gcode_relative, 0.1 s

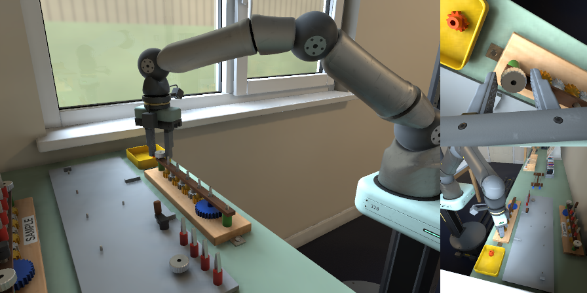R 587 -371 867, 0 0 -100, -54 84 0, 40. Camera 863 333 1143, -52 -79 -33, -84 55 0

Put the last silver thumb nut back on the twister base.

G91 G1 X0.0 Y0.0 Z6.0 A0.0 B0.0 C0.2 S40.4
